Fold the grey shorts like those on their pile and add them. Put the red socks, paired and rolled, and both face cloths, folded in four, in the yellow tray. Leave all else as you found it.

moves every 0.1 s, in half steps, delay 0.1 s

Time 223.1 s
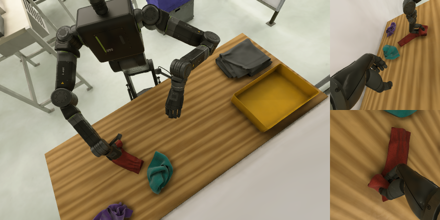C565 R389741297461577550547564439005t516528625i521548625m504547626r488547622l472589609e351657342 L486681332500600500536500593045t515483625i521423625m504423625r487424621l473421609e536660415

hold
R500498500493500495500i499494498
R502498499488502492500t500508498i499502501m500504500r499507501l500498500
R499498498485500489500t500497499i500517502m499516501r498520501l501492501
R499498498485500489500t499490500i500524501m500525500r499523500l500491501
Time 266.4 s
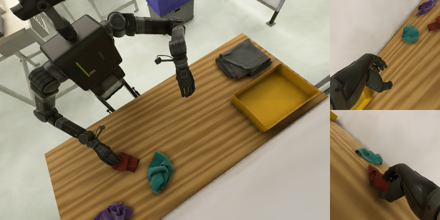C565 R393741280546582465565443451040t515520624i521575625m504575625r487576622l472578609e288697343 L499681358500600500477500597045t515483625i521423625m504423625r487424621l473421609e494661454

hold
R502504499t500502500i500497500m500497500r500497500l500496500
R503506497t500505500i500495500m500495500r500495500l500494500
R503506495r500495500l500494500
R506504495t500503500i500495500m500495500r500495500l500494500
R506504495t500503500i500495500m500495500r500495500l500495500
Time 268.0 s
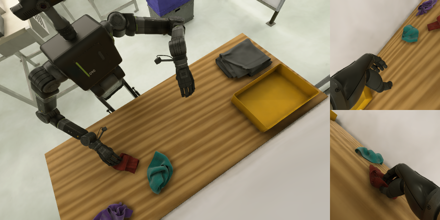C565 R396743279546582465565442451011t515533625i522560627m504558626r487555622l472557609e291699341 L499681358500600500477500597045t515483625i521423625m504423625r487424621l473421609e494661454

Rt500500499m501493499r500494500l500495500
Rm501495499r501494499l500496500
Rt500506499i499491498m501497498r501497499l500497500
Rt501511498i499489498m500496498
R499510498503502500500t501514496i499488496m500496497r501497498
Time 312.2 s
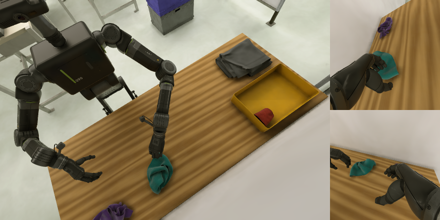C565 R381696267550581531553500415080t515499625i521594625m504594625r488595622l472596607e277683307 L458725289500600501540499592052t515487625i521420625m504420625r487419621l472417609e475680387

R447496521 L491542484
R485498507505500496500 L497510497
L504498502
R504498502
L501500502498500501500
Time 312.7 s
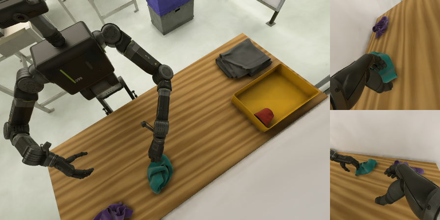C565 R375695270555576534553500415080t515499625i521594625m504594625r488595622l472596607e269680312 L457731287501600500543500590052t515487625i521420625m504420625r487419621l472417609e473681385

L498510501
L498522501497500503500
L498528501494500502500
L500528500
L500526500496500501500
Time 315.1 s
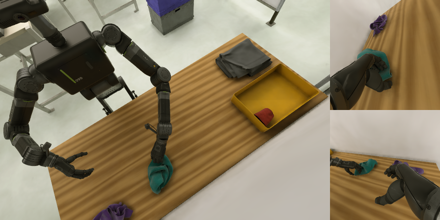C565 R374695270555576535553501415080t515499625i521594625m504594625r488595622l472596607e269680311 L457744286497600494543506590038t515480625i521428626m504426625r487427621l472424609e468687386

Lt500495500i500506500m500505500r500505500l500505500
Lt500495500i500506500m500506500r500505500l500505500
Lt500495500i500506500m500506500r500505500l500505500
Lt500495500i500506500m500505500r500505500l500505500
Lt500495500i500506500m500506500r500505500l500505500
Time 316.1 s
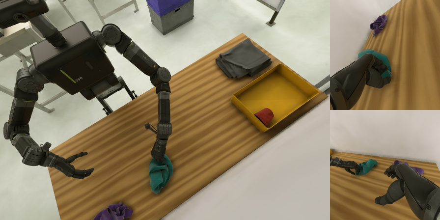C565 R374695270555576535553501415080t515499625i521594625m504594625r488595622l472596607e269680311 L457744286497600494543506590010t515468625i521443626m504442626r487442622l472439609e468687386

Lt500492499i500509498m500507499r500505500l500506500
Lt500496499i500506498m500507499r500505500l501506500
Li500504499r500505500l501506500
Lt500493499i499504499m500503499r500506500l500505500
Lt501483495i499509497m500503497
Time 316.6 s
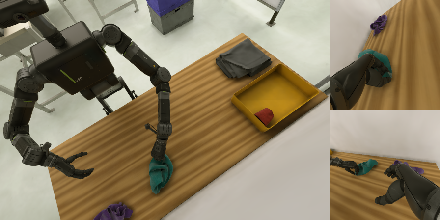C565 R374695270555576535553500415080t515499625i521594625m504594625r488595622l472596607e269680311 L457743286497600494543506590007t515469626i522447626m504448626r487450622l472449610e468687386

Lt502473491i498514494m500506496
Lt503467486i498518492m500508495
hold
hold
Lt504470488
hold
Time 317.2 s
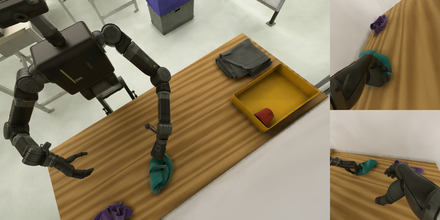C565 R374695270555576535553500415080t515499625i521594625m504594625r488595622l472596607e269680311 L457743286497600494543506590002t514465625i521447626m503449625r487453622l472451610e468687386

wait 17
L500474503496502501500
L497446503493506504500
L498432504491506505500
L497434503491506505500e523482512
L497434503491506505500
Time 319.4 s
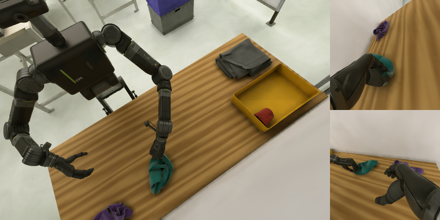C565 R374695270555576535553501415080t515499625i521594625m504594625r488595622l472596607e269680311 L456731286494599488547513587002t514465625i521447626m503449625r487453622l472451610e472684389

L495434504491506505500
L494434505490508506500
L492434506488508510500
L492436509486508512500
L491438511485510510500
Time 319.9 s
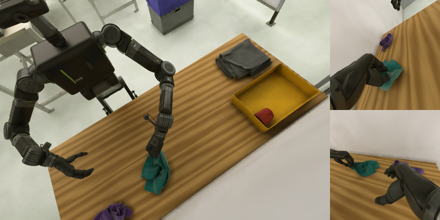C565 R374695270555576535553501415080t515499625i521594625m504594625r488595622l472596607e269680311 L454715286487597480551524583001t514464625i521447626m503449625r487453622l472451610e476681392

L486438512485510510500
L485438513486510512500
L483440514486508512500
L483438514486508512500
L483438514488510510500
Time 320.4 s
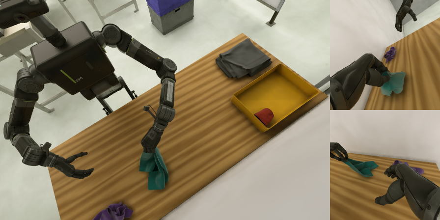C565 R375695270555576535553501415080t515499625i521594625m504594625r488595622l472596607e269680311 L450698289476592469554540574001t514464625i521447626m503449625r487453622l472451610e478681396

L483440514487510509500
L485440516485508510500
L485440516486508512500
L485438516486510512500
L487438516488508510500
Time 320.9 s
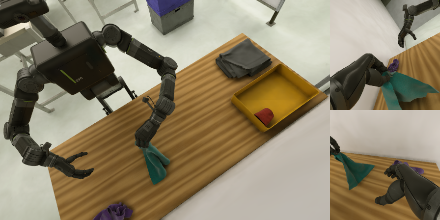C565 R375695270555576535553501415080t515499625i521594625m504594625r488595622l472596607e269680311 L445680292463584459556555562001t514464625i521447626m503449625r487453622l472451610e479681397

L489438515489508509500e507488499
L489438515492508509500
L489438515492508509500
L489438515492508509500
L489438515494508508500
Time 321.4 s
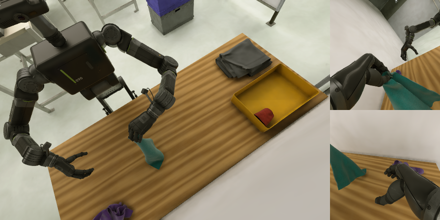C565 R375695270555576535553500415080t515499625i521594625m504594625r488595622l472596607e269680311 L441663296453577456555564553001t514464625i521447626m503449625r487453622l472451610e480678396

L487436516494506508500
L487438516491506508500
L489440515492508509500
L490436516492508509500
L490438516492508509500
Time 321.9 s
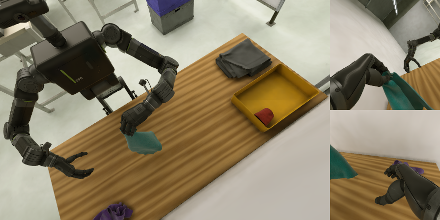C565 R375695270555576535553501415080t515499625i521594625m504594625r488595622l472596607e269680311 L438646299445570454553572545001t514464625i521447626m503449625r487453622l472451610e481675393

L489438518491508508500
L490442516492506506500e507482489
L493462511497504505500
hold
hold
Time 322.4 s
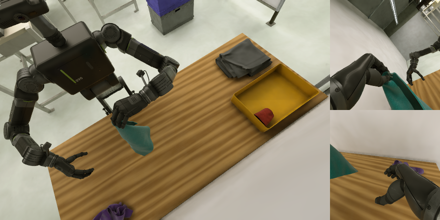C565 R374695270555576535553501415080t515499625i521594625m504594625r488595622l472596607e269680311 L435635302439565454551576539001t514463625i521447626m503449625r487453622l472451610e482672390

hold
hold
hold
B500502500
B499508500
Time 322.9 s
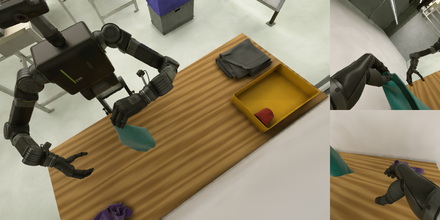C565 R375695270555576535553500415080t515499625i521594625m504594625r488595622l472596607e269680312 L435635302439564454551576539001t514463625i521447626m503449625r487453622l472451610e482672391

B497517500
B495527500
B493537500
B492545500
B491551500
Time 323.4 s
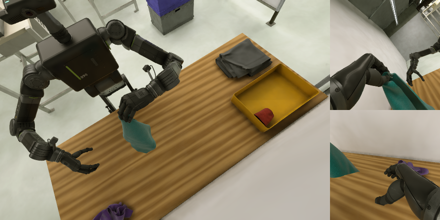C565 R385695279555576535553501415080t515499625i521594625m504594625r488595622l472596607e282680323 L446635311439564454551576539001t514463625i521447626m503449625r487453622l472451610e494672402

B490556500
B490560500
B490563500
B489564500
B488565500
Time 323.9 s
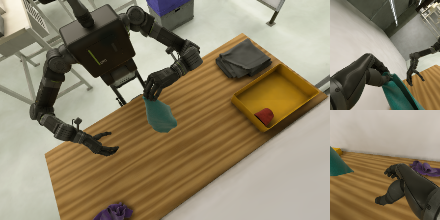C565 R409695301555576535553500415080t515499625i521594625m504594625r488595622l472596607e307680345 L470635333439564454551576539001t514463625i521447626m503449625r487453622l472451610e519672424

B489562500
B490558500
L498498501 B491553501
B492547501
B493539500
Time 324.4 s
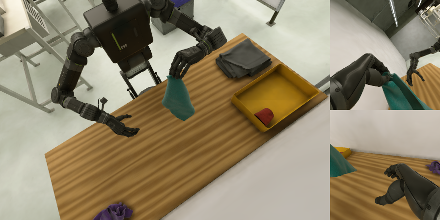C565 R434695323554577534553500415080t515499625i521594625m504594625r488595622l472596607e330680366 L495635356439564454551577539001t514463625i521447626m503449625r487453622l472451610e543672446

B495531499
B496521500
B498511500
hold
hold
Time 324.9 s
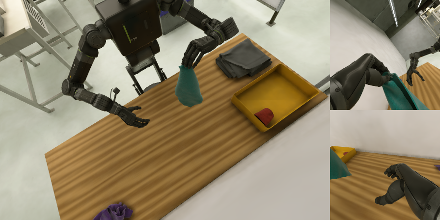C565 R444695332554577534553500415080t515499625i521594625m504594625r488595622l472596607e337680373 L504635364439564454551577539001t514463625i521447626m503449625r487453622l472451610e550672452

hold
hold
hold
hold
R501504504508500488500
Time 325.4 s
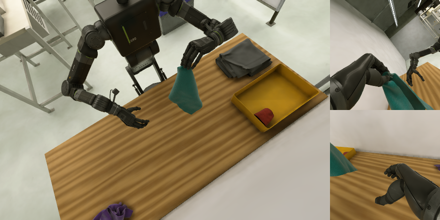C565 R443695331555576535553501415080t515499625i521594625m504594625r488595622l472596607e337680373 L504635364439564454551577539001t514463625i521447626m503449625r487453622l472451610e550672452

R500510503516500476500
R498512501518500472500
R500512500517500470500
R501512502517500470500
R503512503518500472500
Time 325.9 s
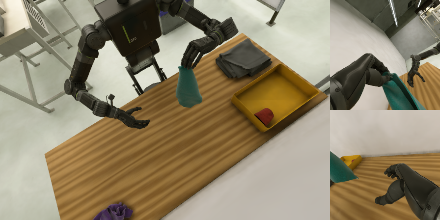C565 R444698332570557544553500415080t515499625i521594625m504594625r488595622l472596607e338687381 L504635364439564454551576539001t514463625i521447626m503449625r487453622l472451610e550672452

R503512503519500470500
R503512503518500472500
R503512503518500472500
R503512503517500470500
R504514505518500472500
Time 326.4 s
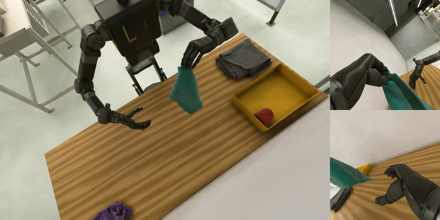C565 R445700332581527551553500415080t515499625i521594625m504594625r488595622l472596607e345698389 L504635364439564454551576539001t514463625i521447626m503449625r487453622l472451610e550672452

R504512505518500472500
R503506503511500482500
hold
hold
hold
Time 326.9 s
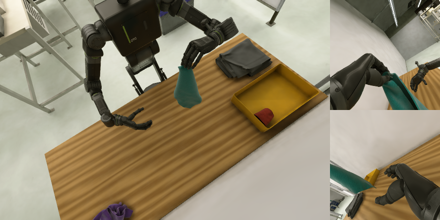C565 R445702333584509553553500415080t515499625i521594625m504594625r488595622l472596607e351703393 L504635364439564454551577539001t514463625i521447626m503449625r487453622l472451610e550672452

hold
R500498503
R503500503
R503500503
hold
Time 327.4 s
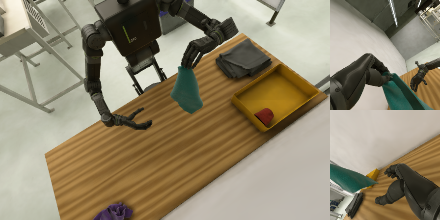C565 R446702333584509553553500415080t515499625i521594625m504594625r488595622l472596607e351703394 L504635364439564454551577539001t514463625i521447626m503449625r487453622l472451610e550672452

hold
hold
hold
hold
hold
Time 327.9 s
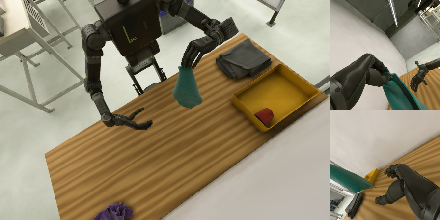C565 R446702333584509553553500415080t515499625i521594625m504594625r488595622l472596607e351703394 L504635364439564454551577539001t514463625i521447626m503449625r487453622l472451610e550672452

hold
hold
hold
hold
hold
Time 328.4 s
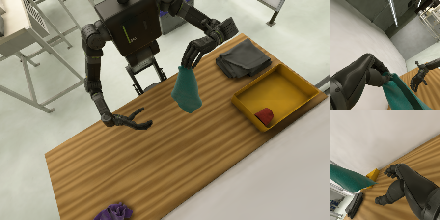C565 R446702333584509553553500415080t515499625i521594625m504594625r488595622l472596607e351703394 L504635364439564454551577539001t514463625i521447626m503449625r487453622l472451610e550672452

hold
hold
hold
hold
hold
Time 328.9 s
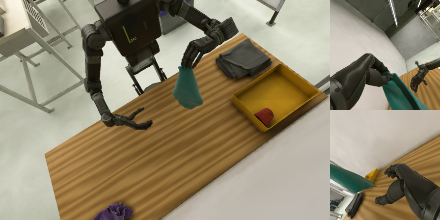C565 R446702333584509553553500415080t515499625i521594625m504594625r488595622l472596607e351703394 L504635364439564454551577539001t514463625i521447626m503449625r487453622l472451610e550672452

hold
hold
hold
hold
hold
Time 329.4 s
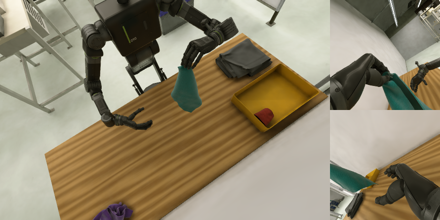C565 R446702333584509553553500415080t515499625i521594625m504594625r488595622l472596607e351703394 L504635364439564454551577539001t514463625i521447626m503449625r487453622l472451610e550672452

hold
hold
hold
hold
hold
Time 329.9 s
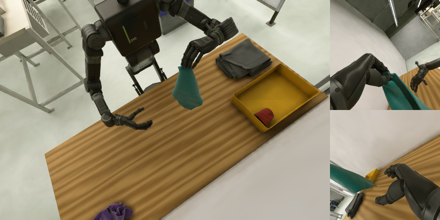C565 R446702333584509553553500415080t515499625i521594625m504594625r488595622l472596607e351703394 L504635364439564454551577539001t514463625i521447626m503449625r487453622l472451610e550672452

hold
hold
hold
hold
hold
